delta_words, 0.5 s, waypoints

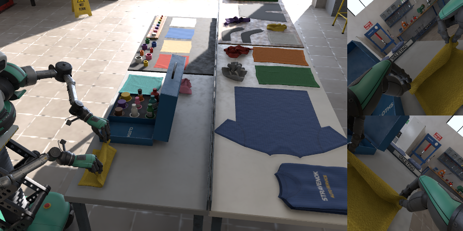R -357 1116 1113, 36 93 6, 92 -36 15, 2, tips 16 36 125, 24 53 126, 8 54 127, -10 43 56, -22 42 51. L -351 1101 1325, 34 93 -14, -85 36 37, 0, tips 15 -37 125, 26 -49 125, 7 -49 126, -10 -43 56, -22 -42 51. Base. Camera 2002, 0 58 81, 100 0 0

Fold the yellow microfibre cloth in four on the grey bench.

R left 5 down 12 tipright 3 close 2t502526490i496485494m497488493r500499500l500500500 L left 7 down 15 away 1 tipnear 1 tipright 3t503475490i494512495m497512493r500500500l501501501 B500500500
